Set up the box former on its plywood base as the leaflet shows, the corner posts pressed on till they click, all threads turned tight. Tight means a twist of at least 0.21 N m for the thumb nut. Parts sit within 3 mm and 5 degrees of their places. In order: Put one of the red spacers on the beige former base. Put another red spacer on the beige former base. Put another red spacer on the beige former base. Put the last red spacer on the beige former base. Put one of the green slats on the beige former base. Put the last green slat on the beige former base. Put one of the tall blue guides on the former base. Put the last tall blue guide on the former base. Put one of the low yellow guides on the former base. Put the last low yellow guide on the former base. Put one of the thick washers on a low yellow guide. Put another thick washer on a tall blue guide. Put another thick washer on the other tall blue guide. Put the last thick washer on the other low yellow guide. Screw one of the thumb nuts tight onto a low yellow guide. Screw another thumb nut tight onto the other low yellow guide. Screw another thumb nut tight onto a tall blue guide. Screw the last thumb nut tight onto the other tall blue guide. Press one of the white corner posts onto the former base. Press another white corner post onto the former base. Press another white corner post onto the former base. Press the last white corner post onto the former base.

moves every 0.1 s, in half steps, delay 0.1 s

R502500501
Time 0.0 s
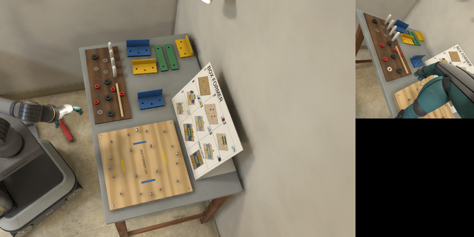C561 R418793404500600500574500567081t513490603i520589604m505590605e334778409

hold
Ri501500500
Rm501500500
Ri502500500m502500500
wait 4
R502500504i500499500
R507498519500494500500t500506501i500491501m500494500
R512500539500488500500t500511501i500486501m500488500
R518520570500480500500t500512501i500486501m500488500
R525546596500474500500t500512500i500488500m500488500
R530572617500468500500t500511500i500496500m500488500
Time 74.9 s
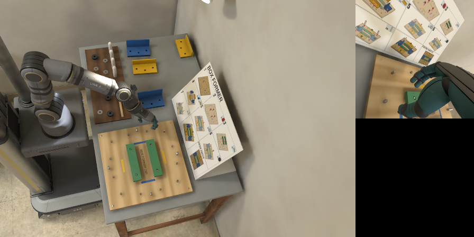C561 R495818421498600498588501453045t512510605i520568605m506568605e401738424

R516492634501570496500
R511494645501574496500
R503498651501578496500
R495504651499576497500
R490510640499572497500
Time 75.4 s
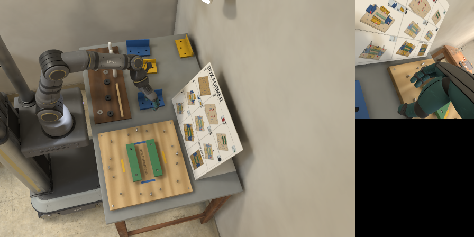C561 R497817447500600499557499418045t512510605i520568605m506568605e417742431

R488516626498564499500
R489524603498552499500
R492534574500538500500
R495534547500524500500
hold
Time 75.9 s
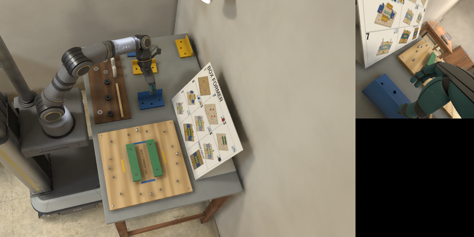C561 R495822467500600498527498404045t512510605i520568605m506568605e430751442

hold
R501504503501502498500
hold
R501500498
hold
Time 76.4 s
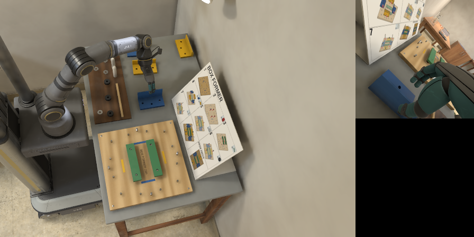C561 R495823468501600498524498403045t512510605i520568605m506568605e431752443

R501514498t500507500i500494500m499494500
R501538498t500512500i500489500m499489500
R501560498t500513500i500488500m500488500
R499570497t500512500i500488500m500488500
R499560497t500511500i500489500m500490500
Rt501509497i500495498m500495498
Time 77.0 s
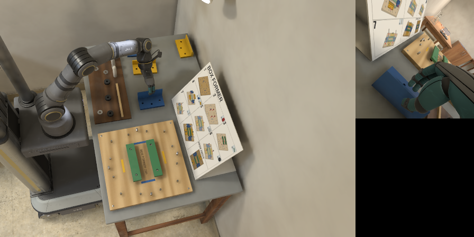C561 R495831468501600498524498403017t512524605i520554606m505554606e433754445

R501518498t500501500i500498500m500498500
Rt501505498i500496499m500496499
Rt502518493i498489497m499490496
Rt504532484i497483493m499484492
Rt505536479i496481491m499482489
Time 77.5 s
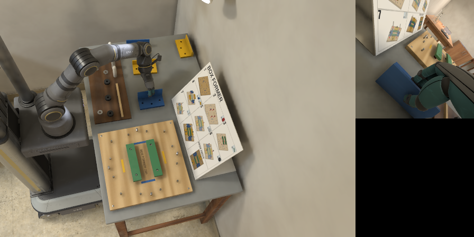C561 R495835468501600498524498403007t513529604i520549605m505549605e434755445

Rt505533481i497483492m498484491
Rt504531484i496484493m497485492
Rt504528486i495486494m498486493
Rt503524489i495489495m496489494
Rt503519492i498491497m496491496
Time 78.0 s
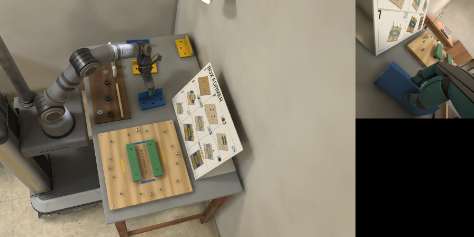C561 R495835468501600498524498403006t512530604i520548605m507549605e434755445

Rt503517494i499492497m499492496
Rt503515494i499493497
Rt503514495
R499500497m500493497
Rt504518493i498491497m500491496
Rt504521491i498490496m499490495
R499500497t504522491m499489495
Ri498489496
Rt504523491
Rt504522491
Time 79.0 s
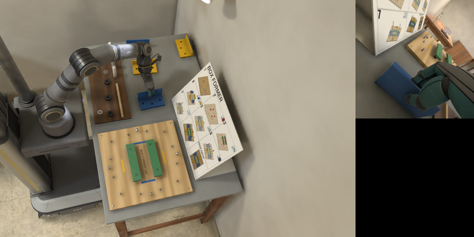C561 R495835468501600498525498403006t512530604i520548605m506549605e434755445

R499496497t504520492i498490496
R499476497t503519492m499490495
R500450493t503517493i498491496m499491496
R502430465t503516494i498491497
R503422430i498492497m499492496
R505432388497500501500
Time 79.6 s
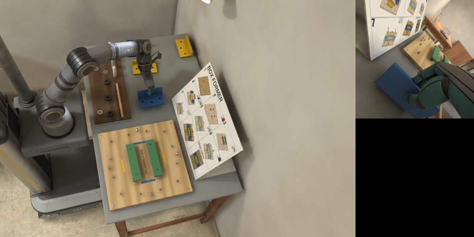C561 R495828466501600499525498403007t513530604i520549605m506549605e432753444

R506444357
R506458340i499491496
R507466331497500501500t502516494i499490496
R506472329
R505476327496500499500t502518493i498489496m499491496
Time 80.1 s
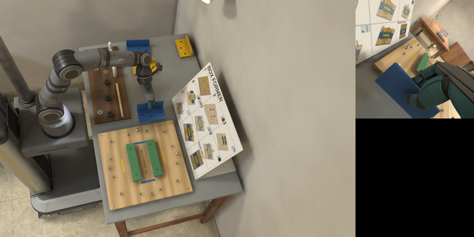C561 R497818435501600497525497403007t513530604i520549605m506549605e420743431

R505480327
R505482327496500499500
R506484326
R506486326496498499500
R506490326
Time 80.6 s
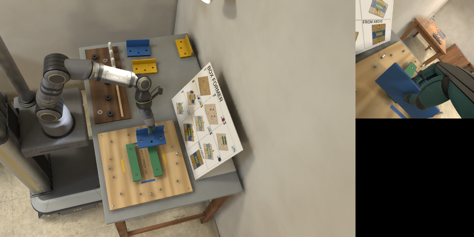C561 R498815403501600496525496403007t513530604i520549605m506549605e415741424

R506492326t502517494i498490496
R507496327497500498500
R506500329497500498500
R506508343
R505516364497500498500
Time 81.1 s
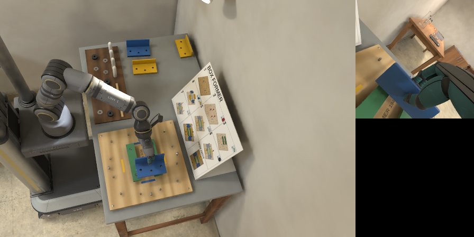C561 R499815370501600494525494403007t513530604i519549605m506549605e418742418

R503530398t501516494m499492496
R501540433
R502534465i499491497m499493497
R503522485
hold
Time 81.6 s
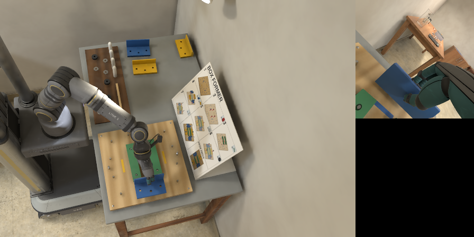C561 R499820357502600493525493404007t513530604i520549605m505549605e423745415

Rt501515495
hold
Rt501514495
Rt502513495i499492497
Rm499493497
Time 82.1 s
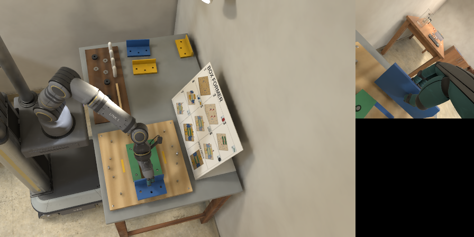C561 R499821356502600493525493404007t512529604i520549605m505549605e423745415

Rt501512496i498493497m499494497
R501498503t501513496
Rt502515495i498492497m500493497
Rt502517493i498490496m500492496
Rt502518493
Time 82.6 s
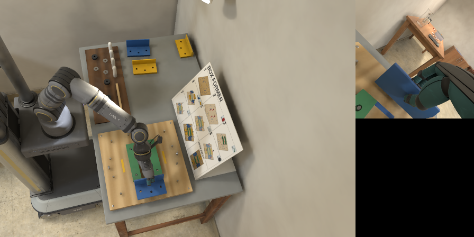C561 R499821357502600493525493404007t512529604i520549605m505549605e423745415

Rm499491496
hold
hold
R502506501501500503500
R502512501e506504492
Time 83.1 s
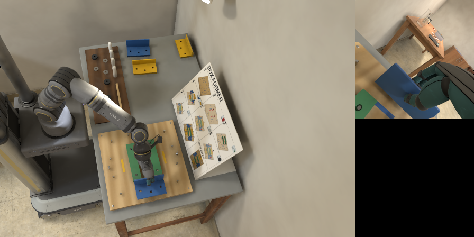C561 R499821357502600493525493404007t512530604i519549605m504549605e423745415

R503516502
R502514501501500503500
R501514503
R499514502
R499516502
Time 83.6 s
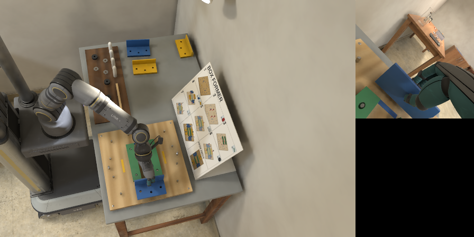C561 R499824357500600494526494404007t512530604i519549605m504549605e425746414

R500516500
R500516500
R500518500
R500518500
R500518500
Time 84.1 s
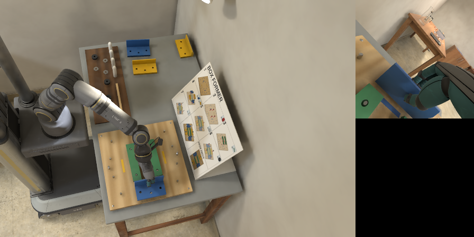C561 R499827357500600494526494404007t512530604i519549605m504549605e426746413

R501518498
R501516498
R502514497
hold
hold
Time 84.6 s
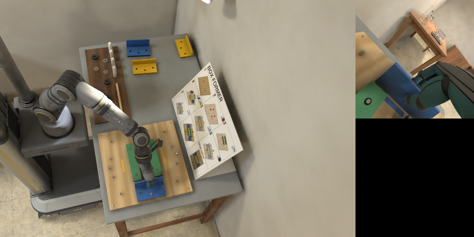C561 R499830357500600494526494404007t512529604i519548605m504548605e427747413

R500500500t501517493m500493496
hold
hold
Rt501509497i500495498m500496498
R500498500t501500500i500499500m500499500
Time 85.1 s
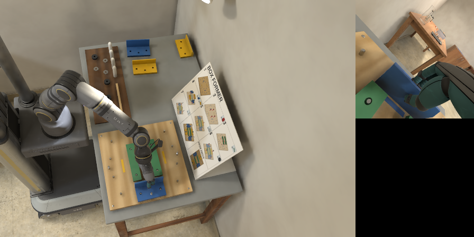C561 R499830357500600494526494404009t512528604i520549605m504549605e427747413

Rt500499500i500501500m500501500
R500496500t500498500i499502500m500501500
R502494501t500498500i500502500m500502500
R502488501t500498500i500503500m500503500
R502468501t500493500i500508500m500509500
R501444503500498500500t501488500i500513500m500513500
R500426522500490500500m501511500
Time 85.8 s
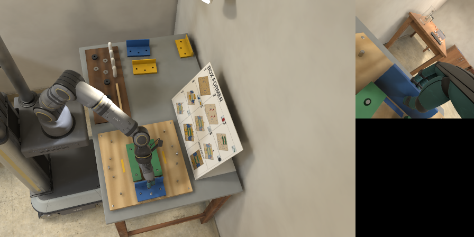C561 R499829357500600494525494403016t512524604i519553605m504554605e427747413

R497418548500478500500
R496432589502460501500
R493450625502442501500
R493470651502430501500
R491482665502424501500
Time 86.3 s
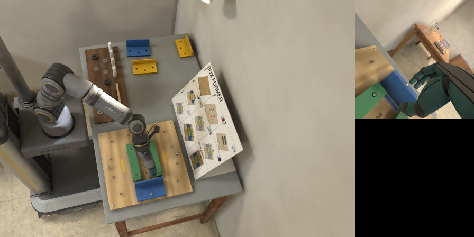C561 R499815370502600494545494411038t513514604i520564605m505565605e413740419

R489488671503422502500
R490492674503420502500
R489496675503420502500
R489498675503420502500
R487498674503420502500
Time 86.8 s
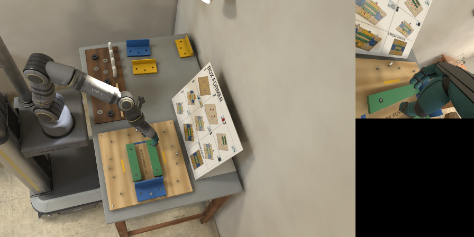C561 R497813403503600496583495445038t513514604i519564605m505565605e399737423

R485498673503420502500
R484500675502418504500
R484502675501418503500
R481502675501418503500
R481502675502420501500
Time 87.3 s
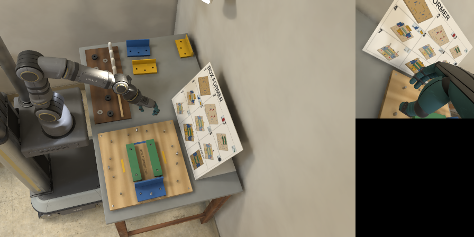C561 R494813435503600498600497494038t513514604i519564605m505565605e395737424

R480502674503420502500
R479504676502420504500
R477506675502418504500
R474506675501418503500
R474506675501418503500
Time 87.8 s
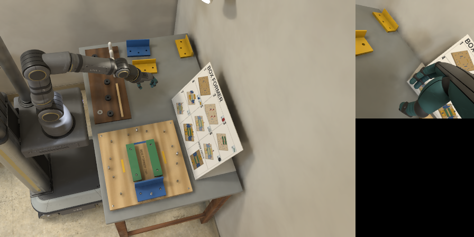C561 R490813465501600499592499540038t513514604i519564605m505565605e399738426

R473508674501418503500
R471510676501418503500
R470510675502418501500
R467512675502418501500
R466512672502420501500
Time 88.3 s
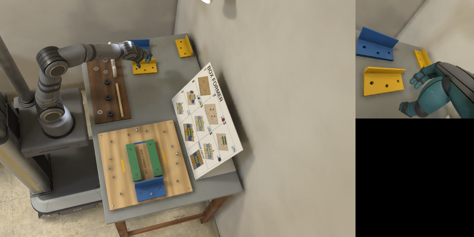C561 R485815498500600498559501581038t513514604i519564605m505565605e412740433

R466516672501420503500
R467518668501422503500
R469522655501426503500
R472526635502436501500
R479534604502450501500
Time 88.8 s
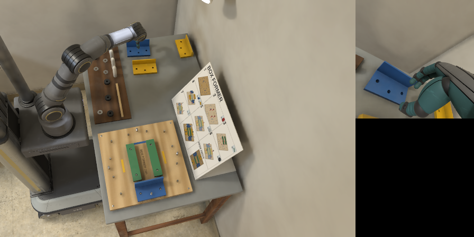C561 R478818533500600498506502600038t513514604i519564605m505565605e432756450

R486538575502464501500
R492530545
R496518521
R497508508501496498500
R500502500
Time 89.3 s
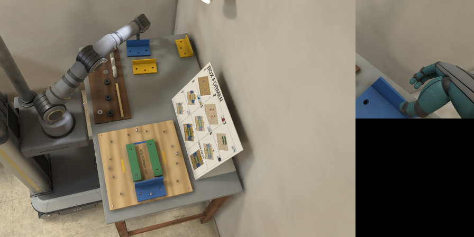C561 R476823545500600498486502599038t513514604i519564605m505565605e436766458

hold
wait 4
R502496497
hold
hold
hold
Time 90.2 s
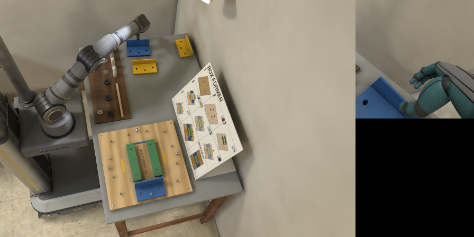C561 R476823545500600498486502599038t513514604i519564605m505565605e436766458

hold
R500524500t500506500i501495500m500494500
R500550500t500512500i501489500m500488500
R500568500t500512500i500488500m500488500
R501568498t500511500i500488500m500488500
R499548497t500506500i500494500m500494500
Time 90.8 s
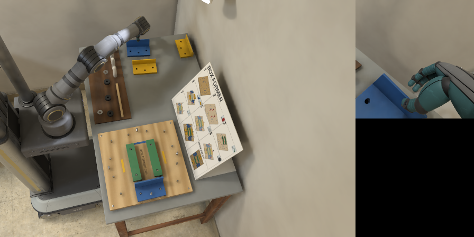C561 R476829545500600498486502599020t513523604i520555605m505555606e437767458

Rt500502500i500496500m500496500
Rt500499500m500498499
Rt501513495i498492497m499492496
Rt503526488i497487494m499487493
Rt504530485i497485493m499485492
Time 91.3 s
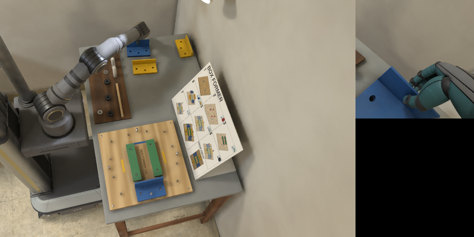C561 R476835545500600498486502599007t513528604i520548605m505548605e438769458

R501498498t504528486i498486494m499486493
hold
Rt503527487
Rt503524489i496488495m502488494
R501494498t502521491i496490496m502490495
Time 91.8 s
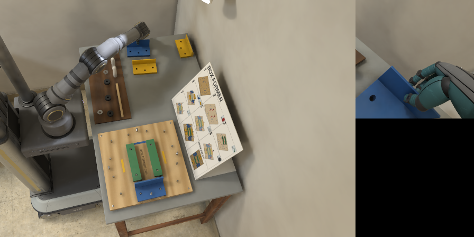C561 R476835545500600498486502599006t513529604i521548605m503548605e438769458

R501474498t502519492i497491496m502491495
R499450497500502500500t501517493i498491497m500492496
R501422488500508500500t501516494i498492497
R502408475500516500500t501515494
R506416448500532500500t501515495m499493497
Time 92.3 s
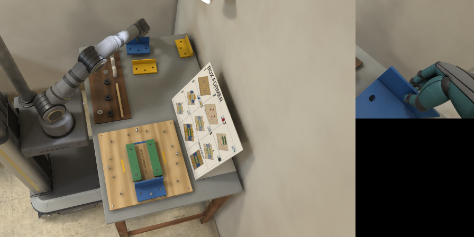C561 R476828544500600498487502599007t513529604i520548605m506548605e437767458

R510434420500550500500
R512456392500566500500t501517493m499492496
R515468373500578500500t501518493i499491497
R515476363499586502500
R515480359499588502500t501520492i498490496m499490496
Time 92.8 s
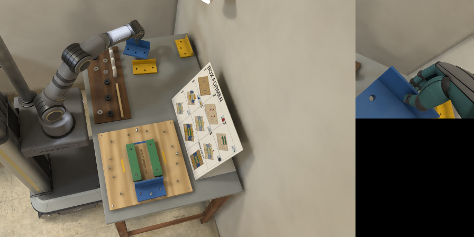C561 R478817528500600498523502597007t513529604i520548605m506548605e427751447

R515484356499590502500
R513486355500590500500t501519493m499491496
R513486355500590500500t501518493i498492497
R514488357500590500500t501517494m499492496
R514490357499590502500t501516494i499493497m499493496
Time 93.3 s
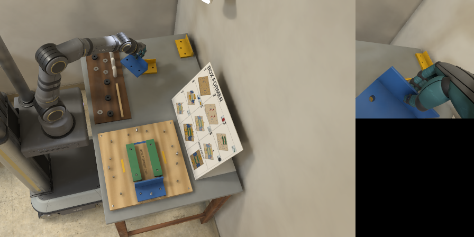C561 R480814498498600499577502563007t513528604i519548605m506548605e406739433

R514492357499590502500t501515494
R514492357497590501500t501515495m499493497
R514492357497592501500t501516494
R513494355497592501500t502520492i498491497m499491496
R513496355497592501500m500490495
